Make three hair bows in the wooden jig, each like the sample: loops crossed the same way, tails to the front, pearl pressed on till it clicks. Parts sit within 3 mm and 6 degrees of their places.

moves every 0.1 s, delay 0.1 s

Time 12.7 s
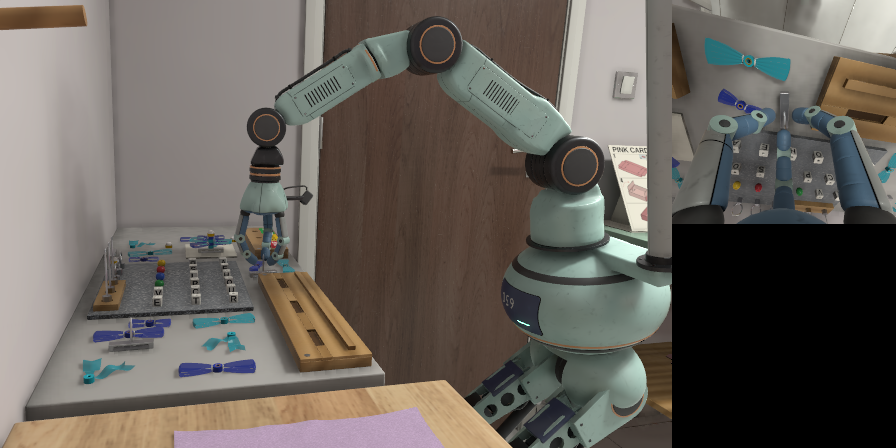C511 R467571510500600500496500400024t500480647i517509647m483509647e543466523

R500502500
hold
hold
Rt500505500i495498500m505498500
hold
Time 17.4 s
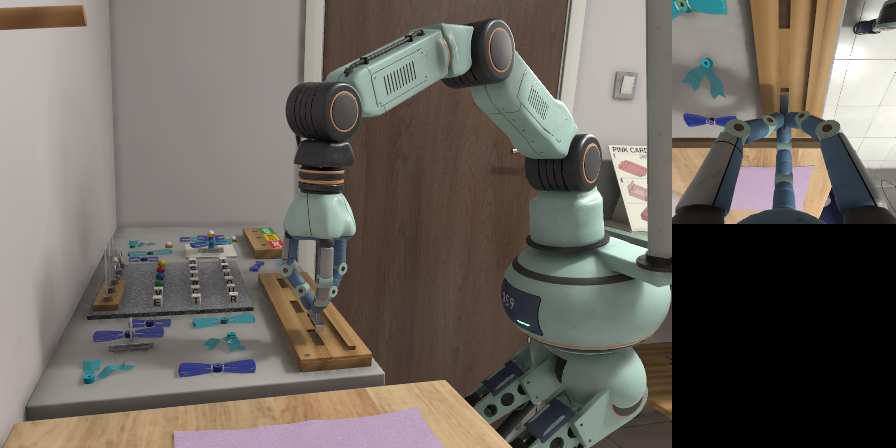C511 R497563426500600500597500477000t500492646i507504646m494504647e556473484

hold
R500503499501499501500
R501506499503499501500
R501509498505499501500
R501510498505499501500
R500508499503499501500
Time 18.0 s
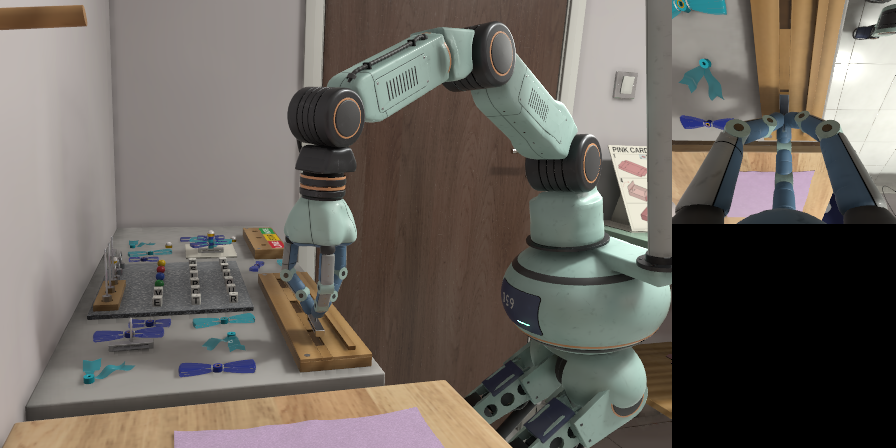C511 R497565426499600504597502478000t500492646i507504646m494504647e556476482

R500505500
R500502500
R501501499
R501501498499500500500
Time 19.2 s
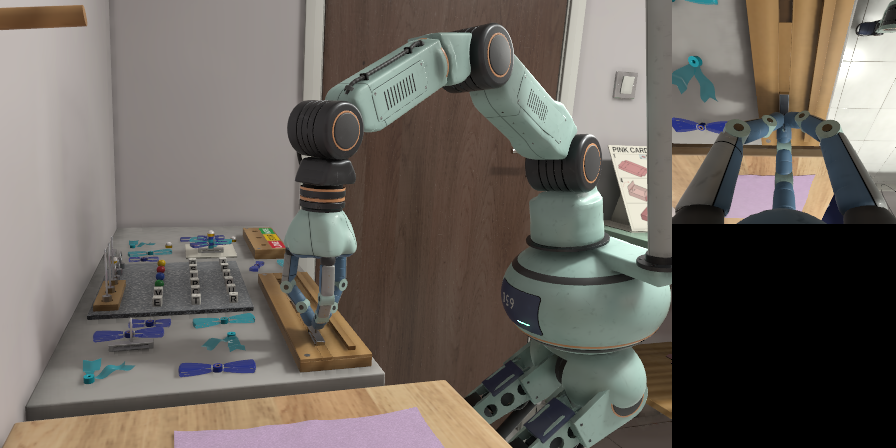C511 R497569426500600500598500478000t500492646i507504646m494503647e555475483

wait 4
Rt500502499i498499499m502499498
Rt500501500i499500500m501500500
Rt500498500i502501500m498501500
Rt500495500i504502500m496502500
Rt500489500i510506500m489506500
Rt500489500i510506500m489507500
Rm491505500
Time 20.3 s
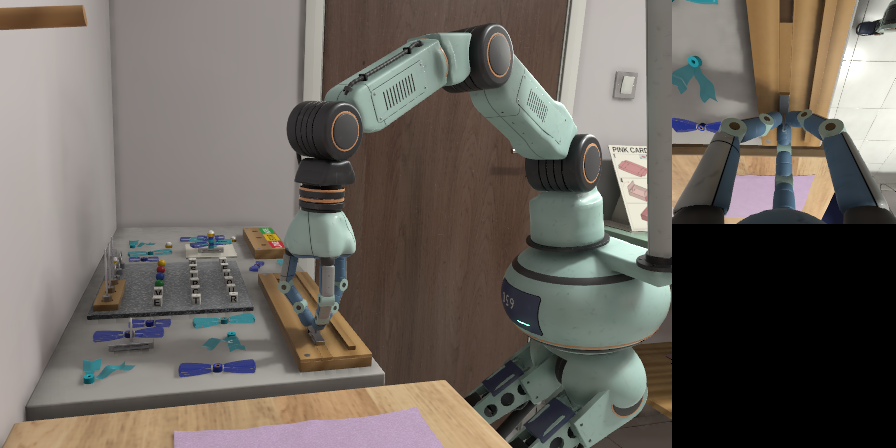C511 R497569426500600500598500479009t500487646i511506646m490506646e555475483

Ri503502500m496502500
hold
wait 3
R500496500
R500491500
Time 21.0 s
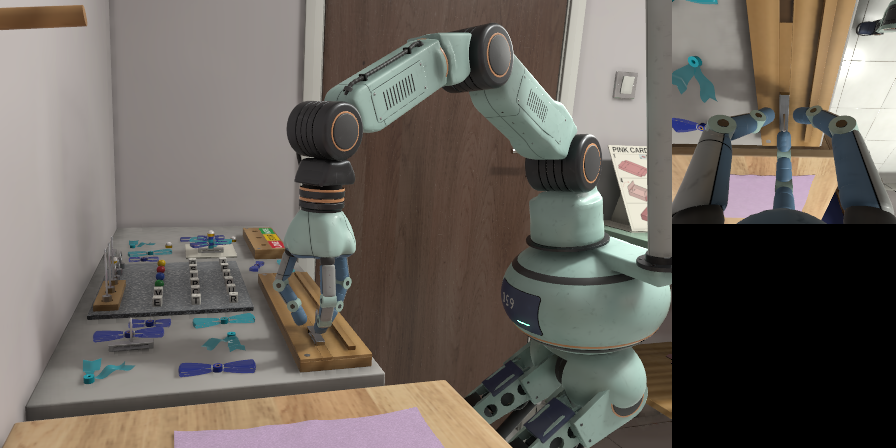C511 R497569426500600500598500479026t500479646i518510646m482510646e555475483

R500483500
R500477500
R500473501
R500474500
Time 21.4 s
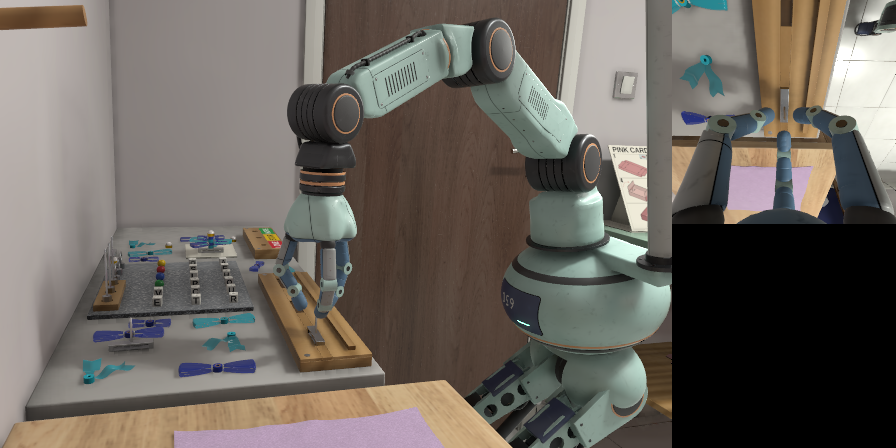C511 R497562426500600500598500479026t500479646i518510646m482510646e556473484

R500478500
R500482500
R500488500
R500493500
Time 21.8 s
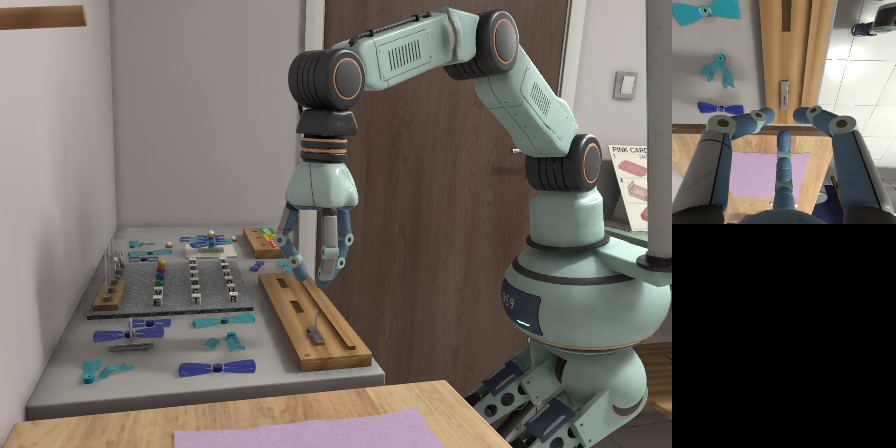C511 R497552426500600500598500479026t500479646i518510646m482510646e558470485

hold
hold
hold
R504500503
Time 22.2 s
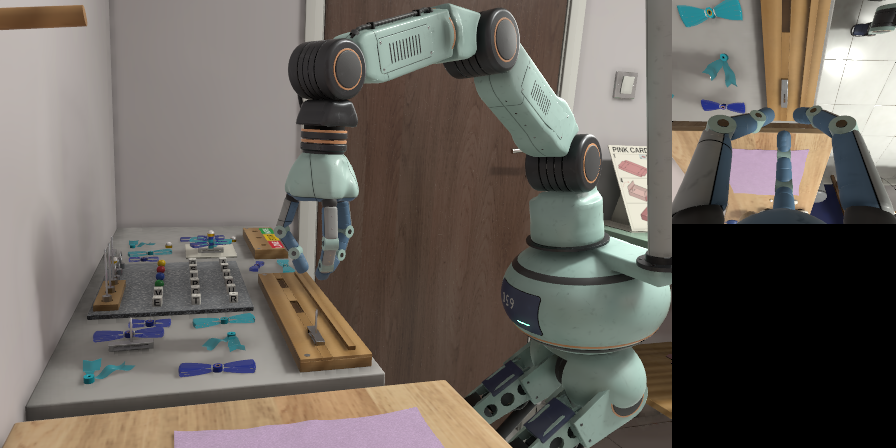C511 R497550426500600500598500479026t500479646i518510646m482510646e558469486

R509500507
R516500514
R523500521
R526499523
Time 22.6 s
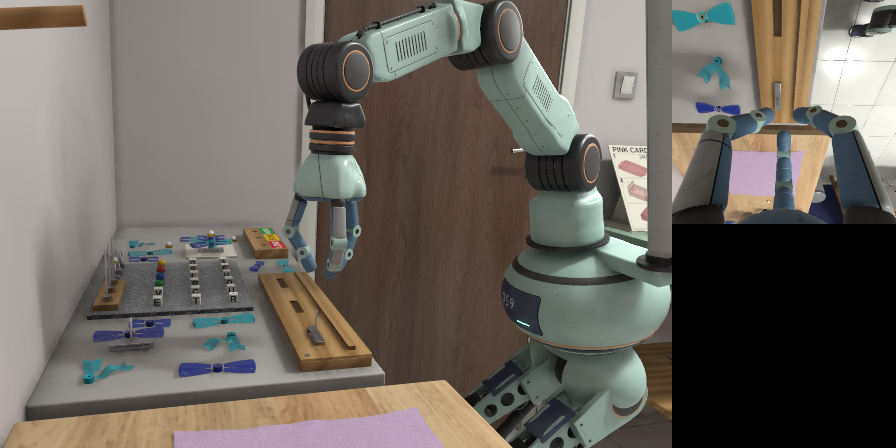C511 R501551429500600500598500478026t500479646i518510646m482510646e560464488

R525499523
R521500519
R516500515
R511500510
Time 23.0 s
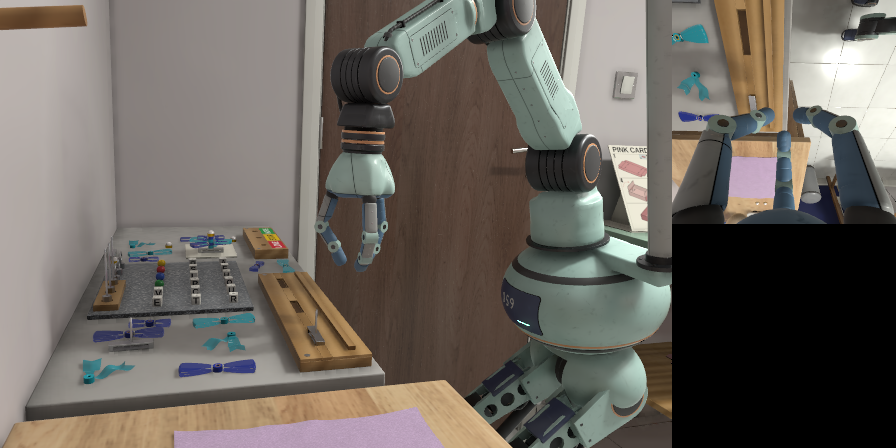C511 R511550439500600500598500479026t500479646i518510646m482510646e567452496

R507500506
hold
hold
hold
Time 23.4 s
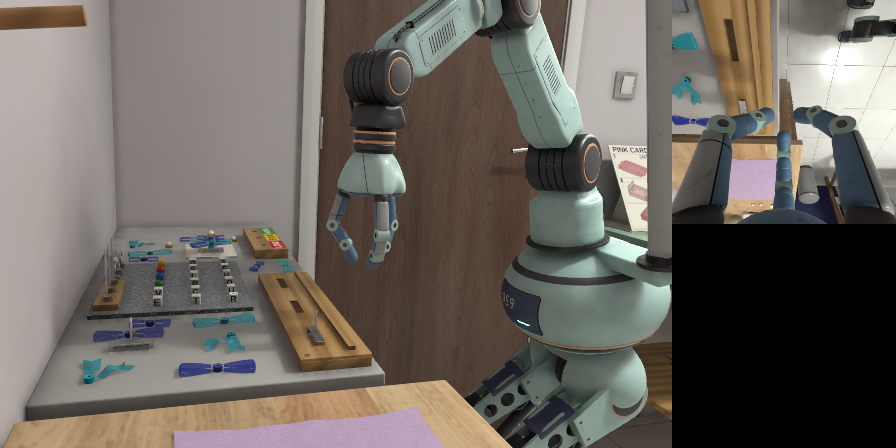C511 R514550442500600500598500479026t500479646i518510646m482510646e569450498

B503500499
B511501498
B524502496
B537503494
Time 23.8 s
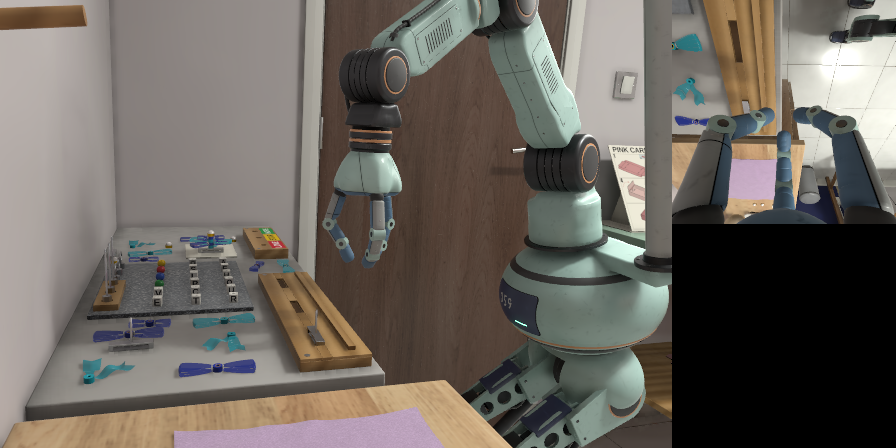C511 R511550442500600500598500478026t500479646i518510646m482510646e567450498

B547504492
B554505490
R500500500 B561505489
B563505489
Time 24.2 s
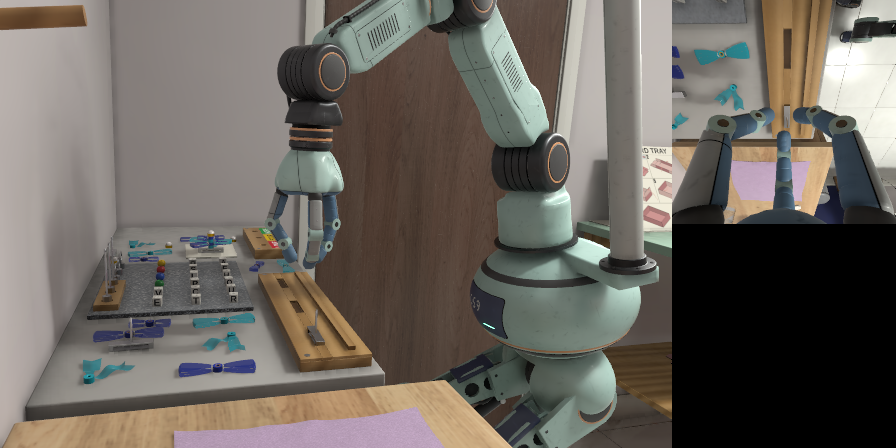C511 R489550438500600500597500476026t500479646i518510646m482510646e548450493

B565505489
B561505489
B556505490
B548504491
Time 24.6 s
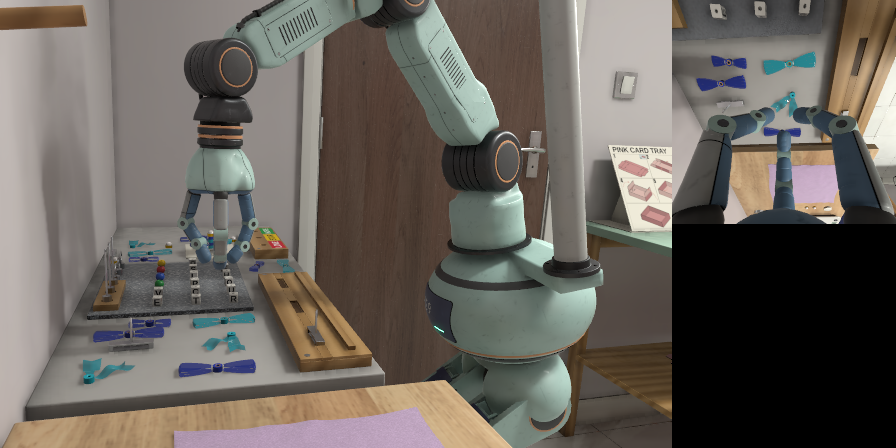C511 R459550433500600500596500472026t500479646i518510646m482510646e521450487

B538503493
B527503495
B516502497
hold
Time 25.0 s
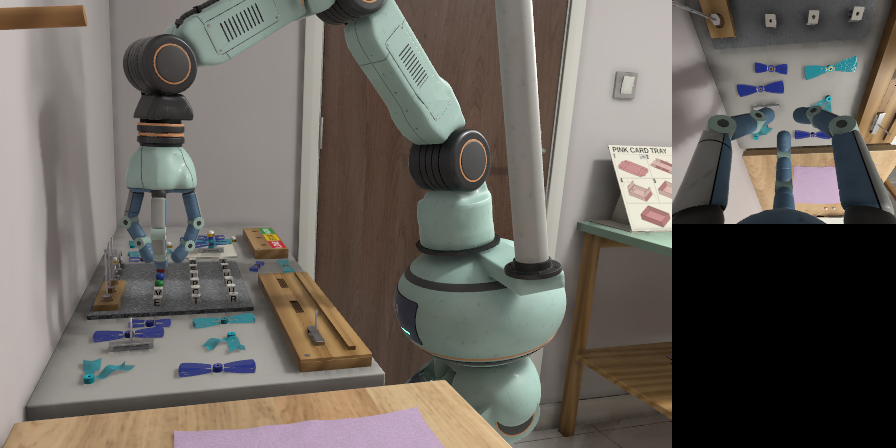C511 R442550431500600500596500471026t500479646i518510646m482510646e503450483

hold
hold
hold
hold
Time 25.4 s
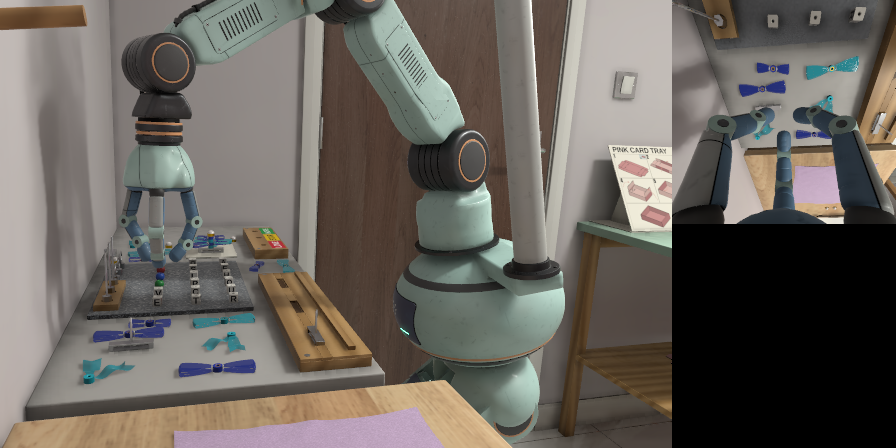C511 R443550431500600500596500470026t500479646i518510646m482510646e502450483

hold
hold
R498504497500505500500
R496508493500513500500t500504499i495497498m505497498
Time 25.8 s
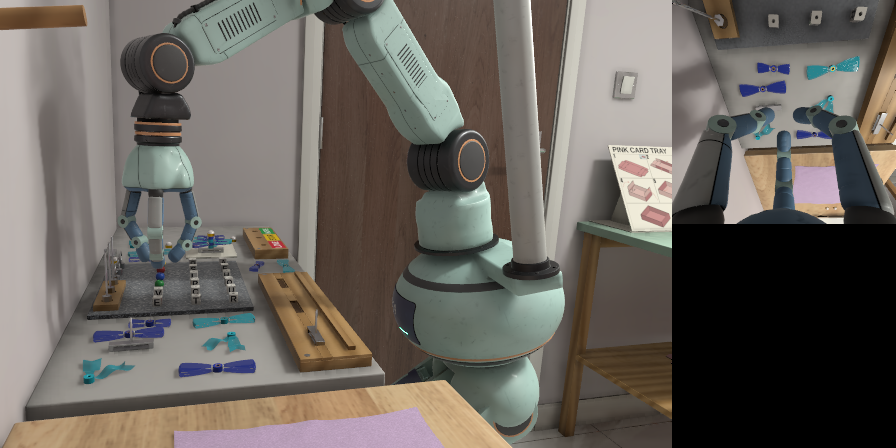C511 R442550431500600500595500470026t500479646i518510646m482510646e501450483

R495510490500525500500t500500501i499500500m501500500
R495511489500536500500t500506498i493496497m507496497
R494510490500540500500t500499501i502501501m498501501
R495510491499541500500i502501501m498501501
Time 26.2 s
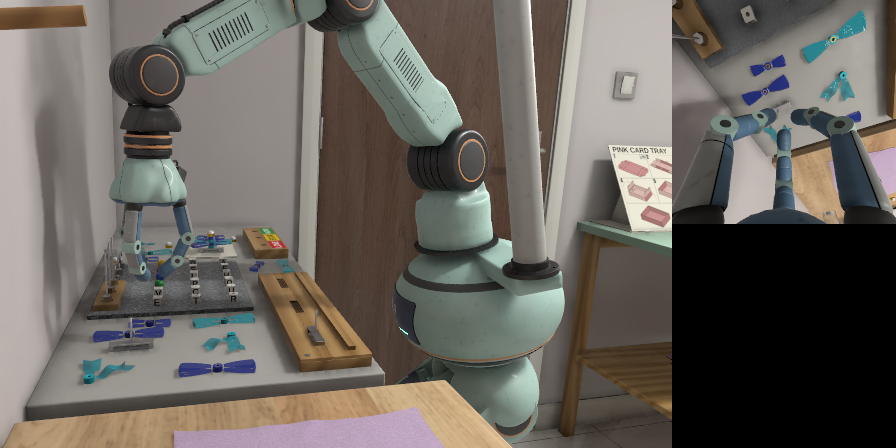C511 R440555427500600500574500433018t500482646i514508645m486508645e499453479

R495509491499542500500
R495510492500542500500t500499500
R494511491500542500500
R495514491499540500500
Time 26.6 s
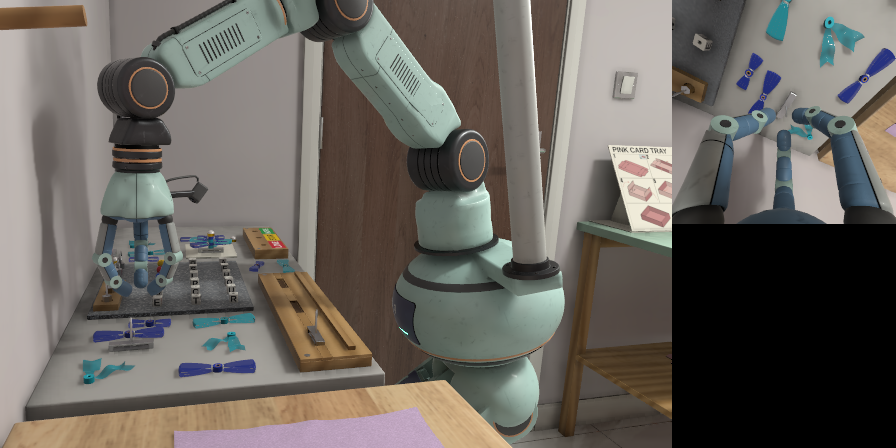C511 R438559423500600500522501402023t500480647i517510646m483510646e496458476

R496516493499532500500
R498518496500522500500
R499514498500511500500
R500510499
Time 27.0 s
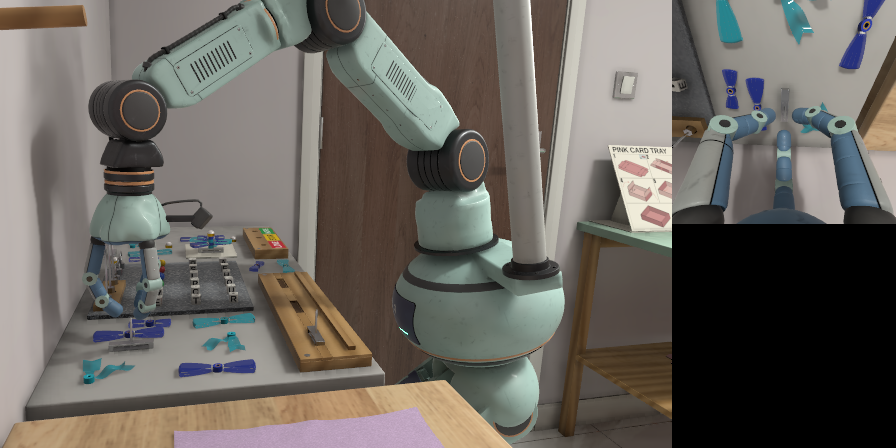C511 R437566420500600500480500402024t500480646i517510646m483510646e494463473

hold
R500501501500500500500
hold
hold
hold
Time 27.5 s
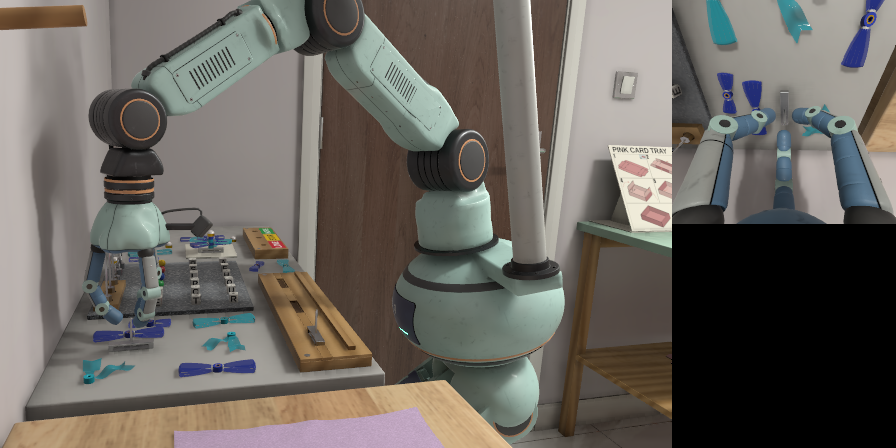C511 R437568420500600500479500402024t500480646i517510646m483510646e493464473

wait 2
R499505499500499500500
R498510499500498500500
R498511499500498500500
R499508499
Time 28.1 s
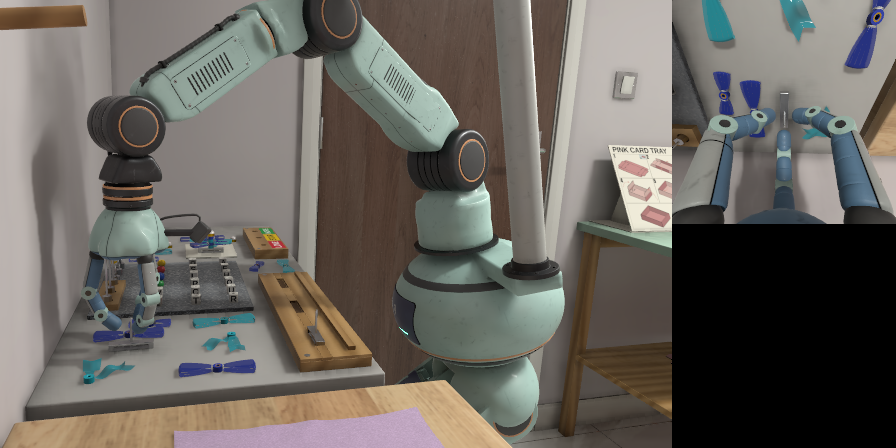C511 R436570420500600500481500402024t500480646i517510646m483510646e492465472

hold
R500501500
Rt500505500i496498500m504498500
hold
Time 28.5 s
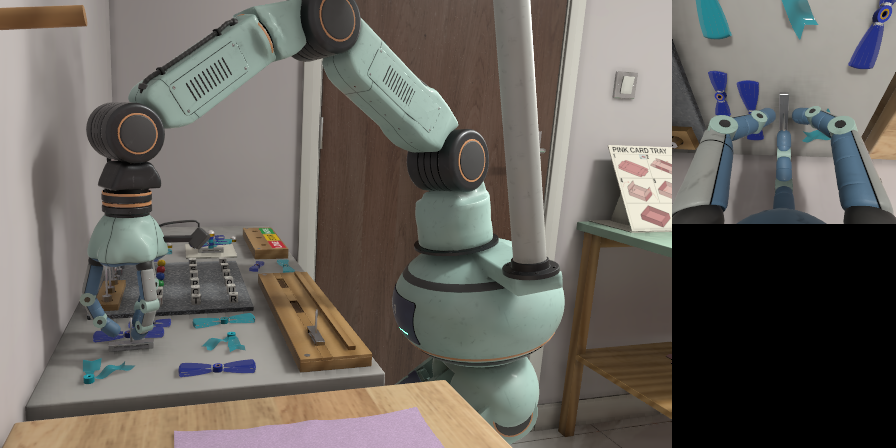C511 R436572420500600500481500402023t500480646i517510646m483510646e492466471

Rt500505500i496498500m504498500
Rt500505500i496498500m504497500
Rt500505500i496498500m504498500
Rt500505500i496497500m504497500
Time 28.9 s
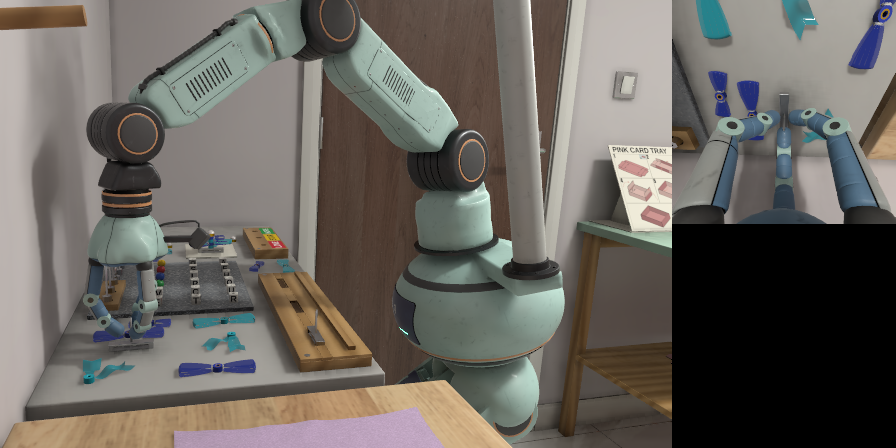C511 R436572420500600500481500402012t500487647i512507647m488507647e492466471

Rt500505500i496497500m505497500
Rt500505500i496497500
Rt500505500i495498500m505497500
Ri495497500m505498500
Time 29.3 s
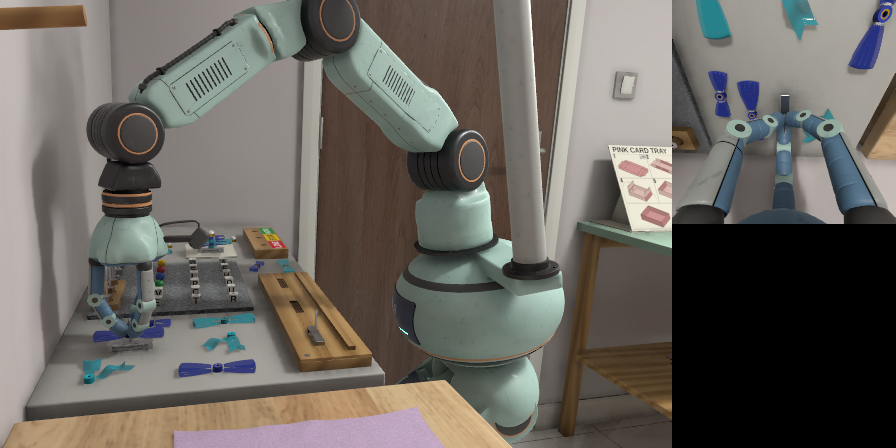C511 R436572420500600500481500402001t500493647i508505647m492504647e492466471

Rt500503498i496498497m504498497
Ri495497496m505498496
hold
Rm504498497
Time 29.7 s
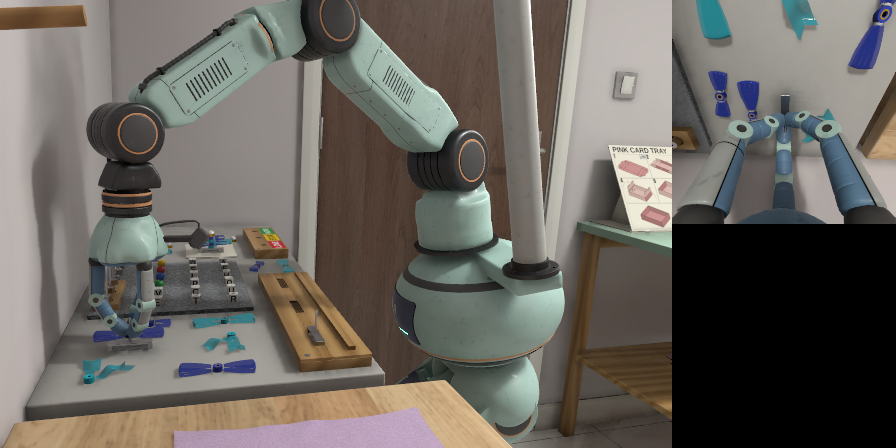C511 R436572420500600500481500402000t500493647i508504647m493504646e492466471

Rm504498498
hold
hold
R500497500
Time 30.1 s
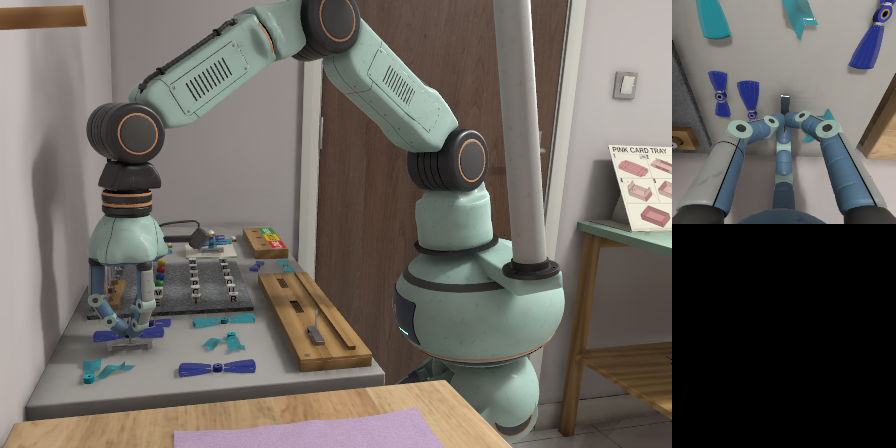C511 R436572420500600500481500402000t500493646i507504647m493504646e492466471

R500494500
R501487501500497500500
R503481502500494500500
R507479505500491500500
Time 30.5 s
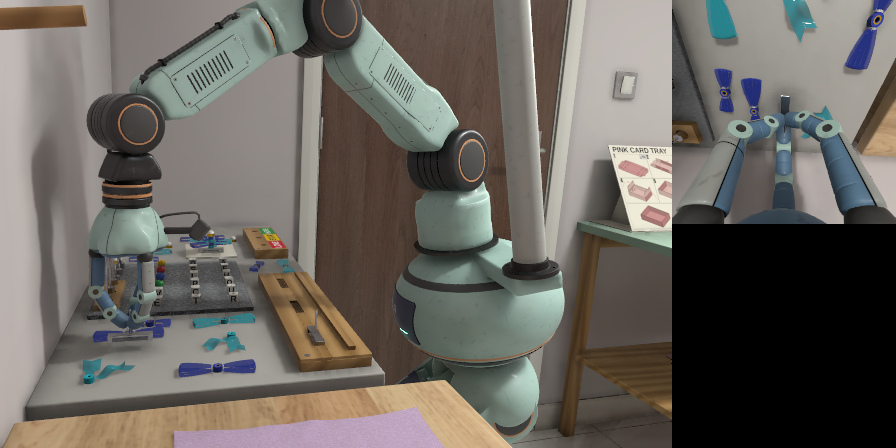C511 R436568420500600500484500401000t500493646i507504647m493504646e492465472

R511480507500489500500
R516484510500486500500
R521489514500483500500
R528494518501478500500
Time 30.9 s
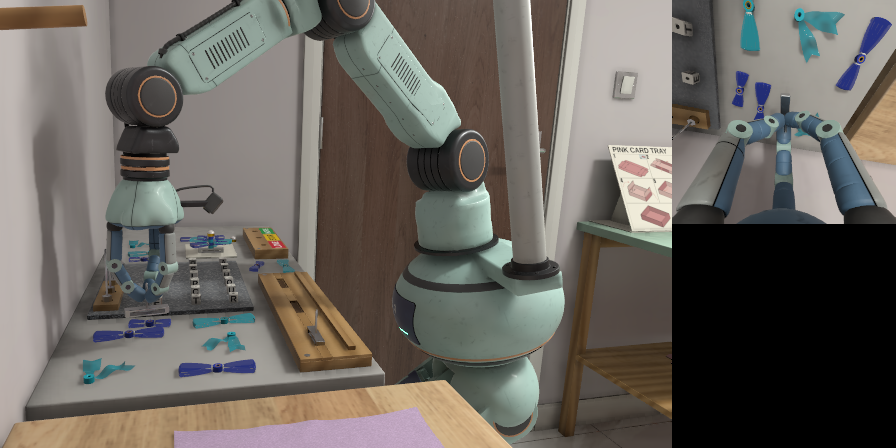C511 R442560424500600500503500400000t500493646i507504647m493504646e497457476

R534498522501472500500
R539500525500466500500
R540500526500462500500
R542499527501461499500
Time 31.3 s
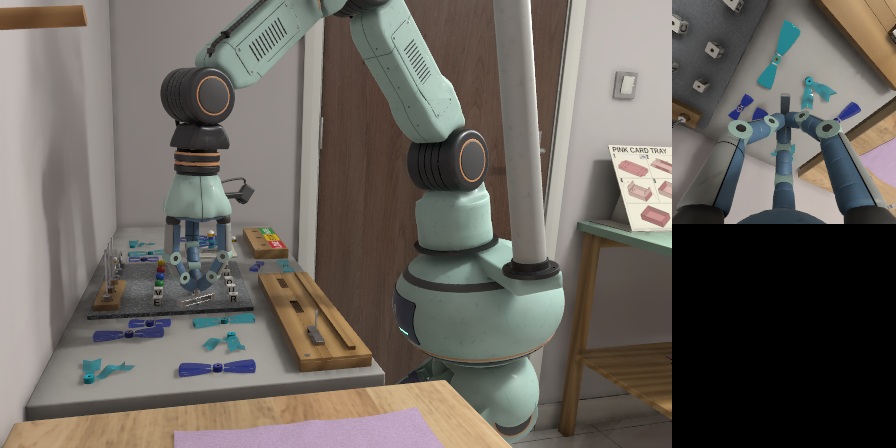C511 R456559434499600499546500411000t500493646i507504647m493504646e505447484

R543500528501460499500
R542500528501463500500
R540500526501467500500
R536501523501473499500
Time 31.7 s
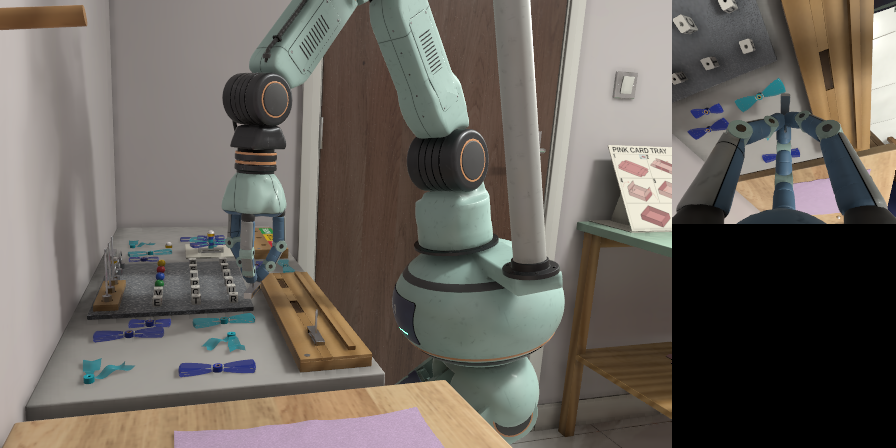C511 R474559447499600500586501449000t500493646i507504647m493504646e516437493

R531503520501479499500
R523505515500486500500
R517507511500491500500
R509507506
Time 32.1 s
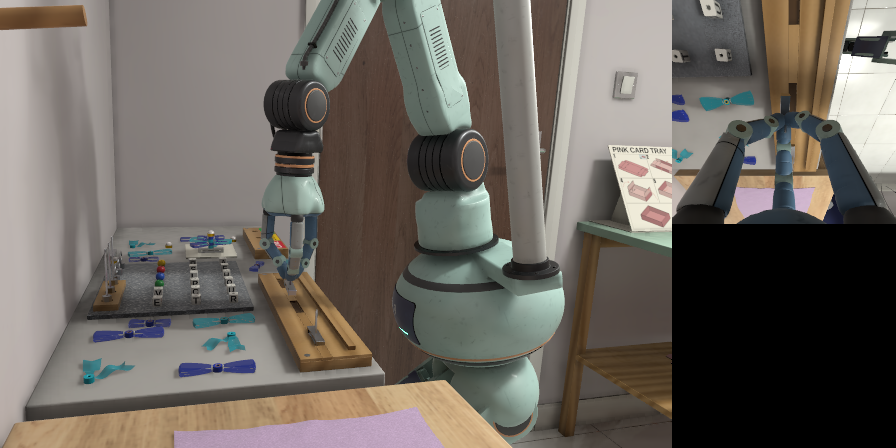C511 R486561455499600500597501476000t500493646i507504647m493504646e523433499

R503506502
R501504500500500499500
hold
hold
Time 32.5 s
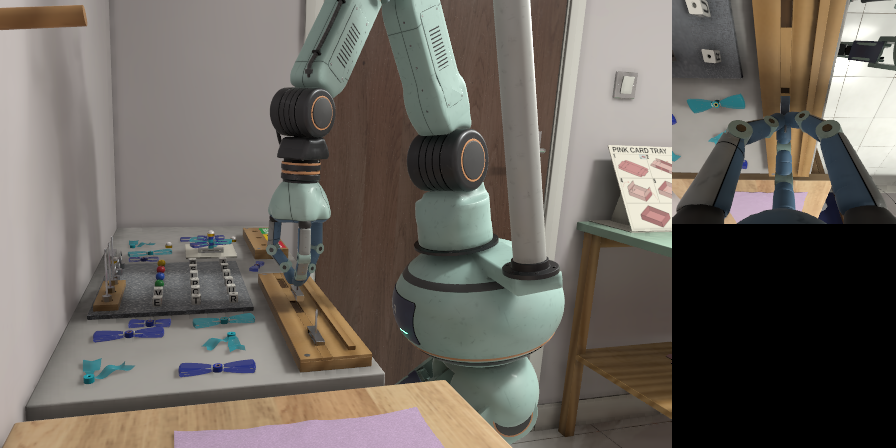C511 R488563456500600500598500478000t500493646i507504647m493504646e523433499

R499500500
hold
hold
hold
R500503500502500501500
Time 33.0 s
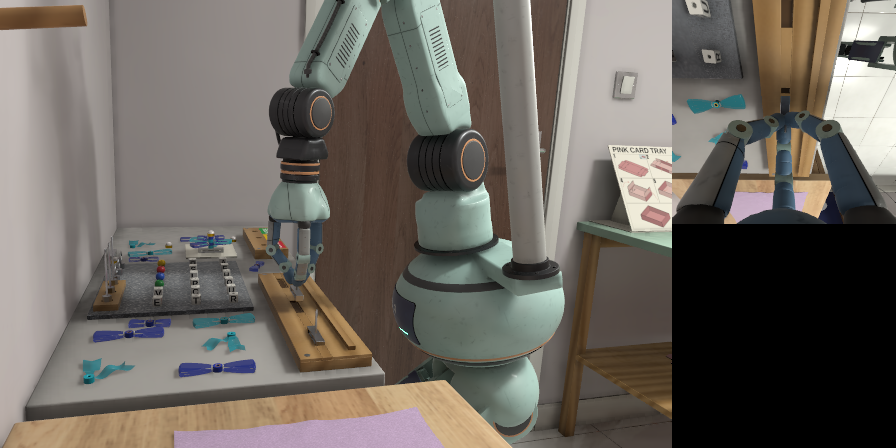C511 R488563456500600500598500478000t500493646i507504647m493504646e522433499

R500506499504499502500
R500508499505499501500
R500509499504499501500
R500507500
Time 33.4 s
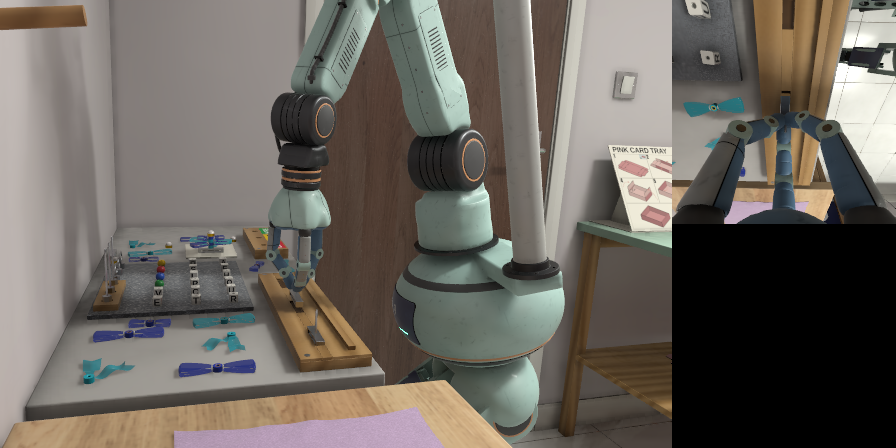C511 R488566456498600505598503479000t500493646i507504647m493504646e521434496

R500504500501500500500
R500502500
R501501499
R501501499
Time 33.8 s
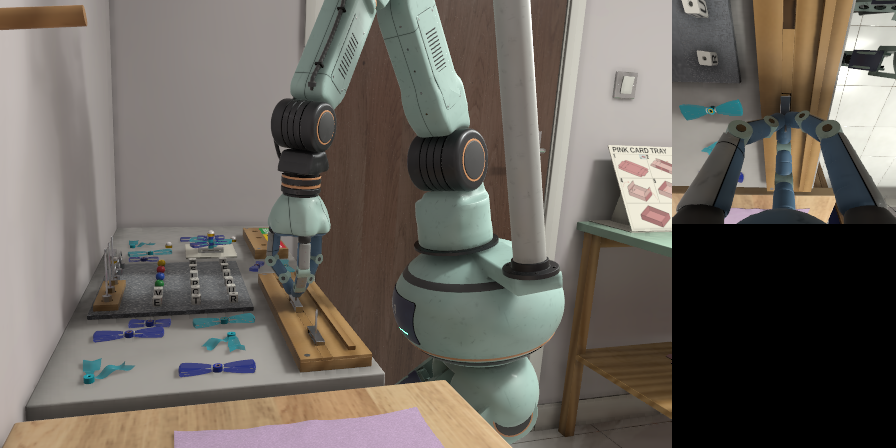C511 R488567456498600507598503479000t500493646i507504647m493504646e519435494

R500501499499500500500
R500502500497500499500
R500502501496500499500
R499502502496500499500m503499499
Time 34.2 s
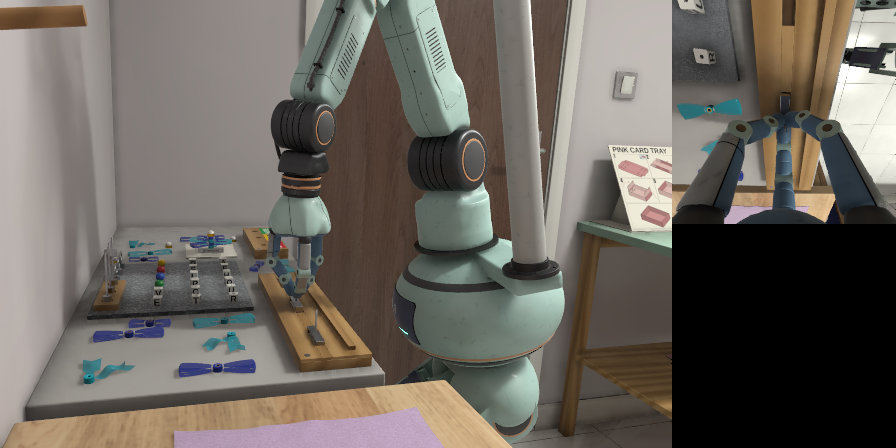C511 R488568456499600504598502479000t500493646i508504647m494503646e519435495

R499502502497500499500
R499502501498500500500
hold
R500502501
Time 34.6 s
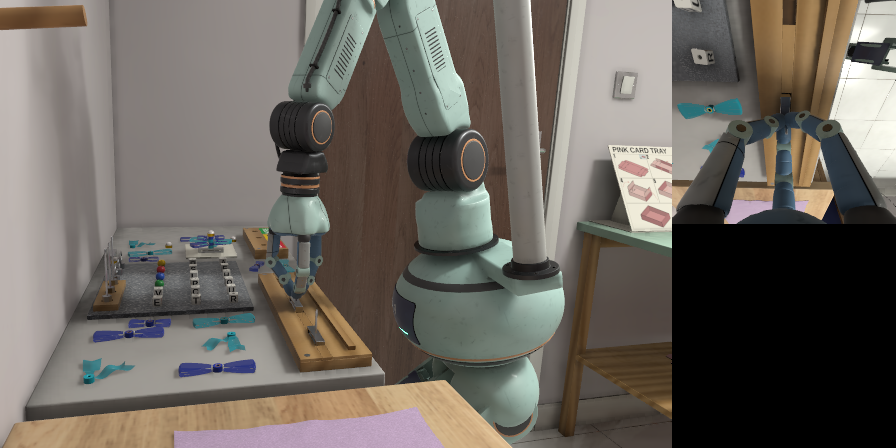C511 R488568456499600500598501479000t500494646i507504646m493504647e519435496

hold
hold
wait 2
R500499500
R500497500m505499498
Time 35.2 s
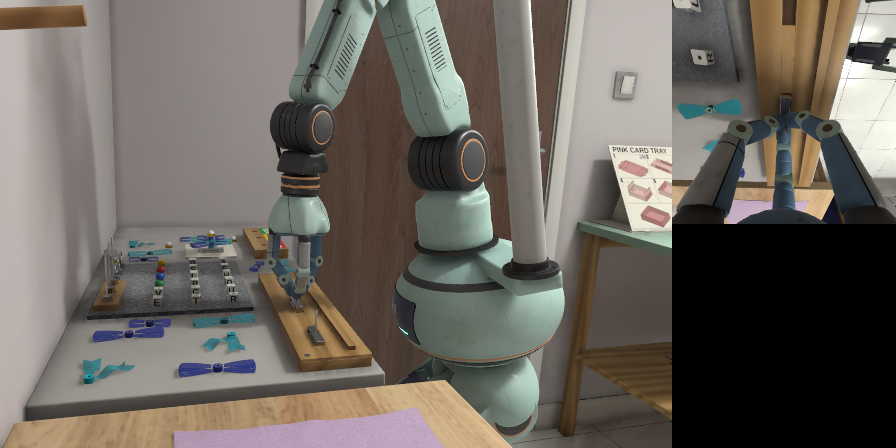C511 R488568456499600500598501479000t500494646i507504646m493504647e520435496

R500493500
R500490501
R500491501
R500493500
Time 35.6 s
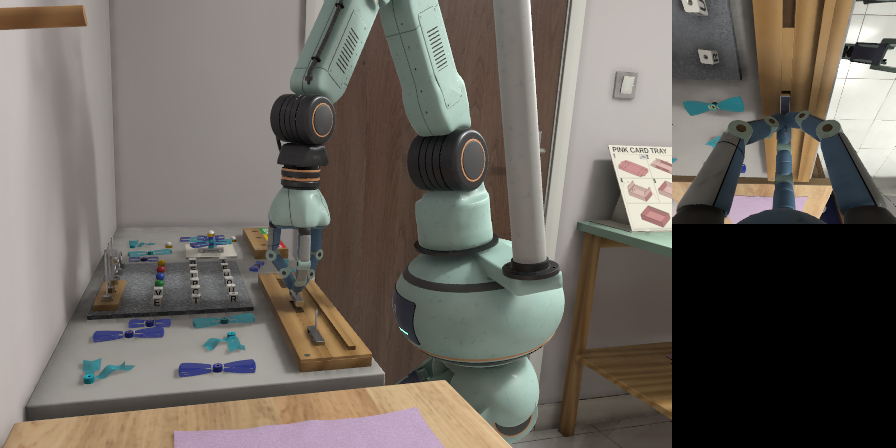C511 R488565456499600500598501479000t500494646i507504646m493504647e521434498

R500497499500500499500
R500499500
hold
Rt500501499i496498498m506498497
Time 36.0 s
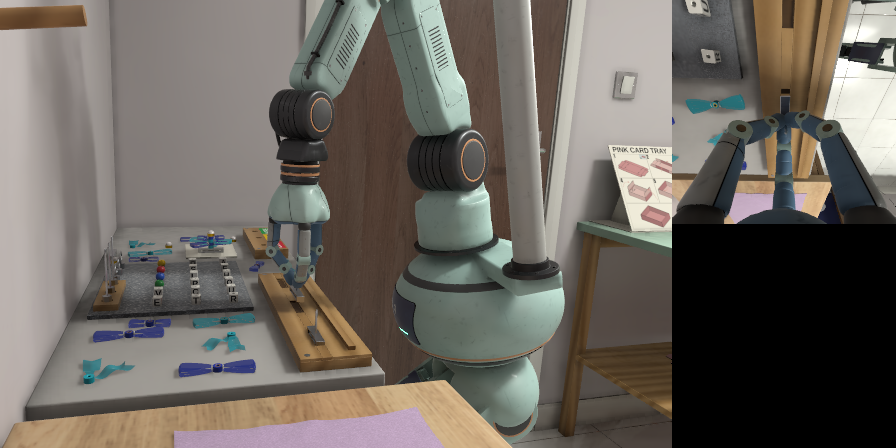C511 R488564456500600500598500479000t500494646i507504646m493504647e522433499

hold
hold
hold
R500504499504501501500
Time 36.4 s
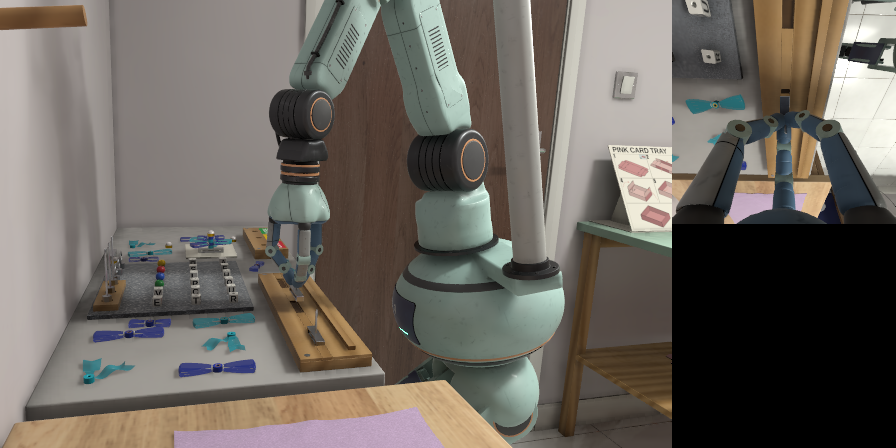C511 R488564456500600500598500479000t500493646i508504646m493504647e522433499

R500509498507502502500
R501510498505501502500
R501508500
R501505500
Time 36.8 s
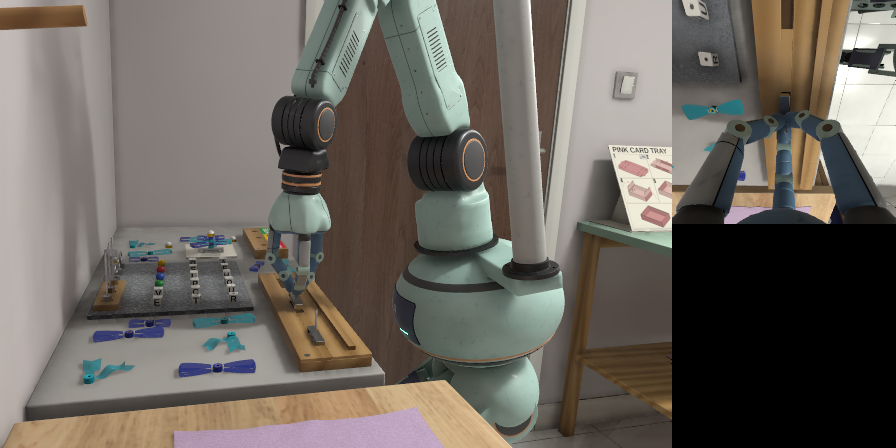C511 R488567456498600507597504478000t500493646i508504646m493504647e520435495

hold
R500501498
R500501499499500500500
R500501500497500499500
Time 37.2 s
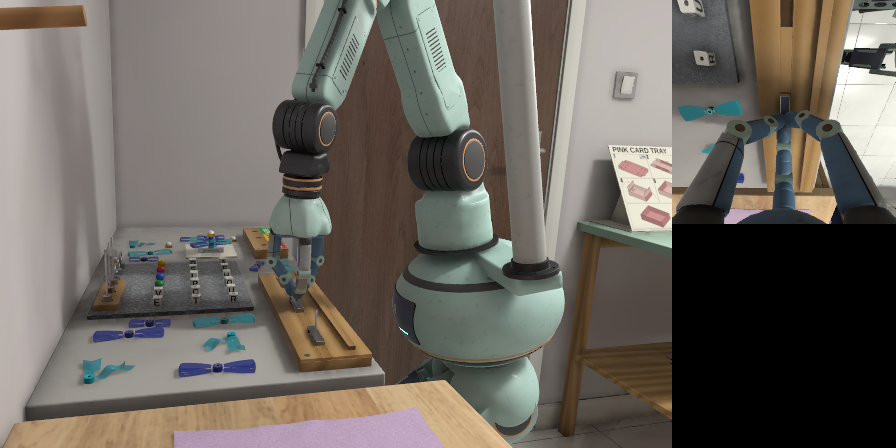C511 R488568456498600507597504478000t500493646i508504646m493504647e519435494

R500501502496501499500
R499501502496501499500
R499501502496500499500
hold
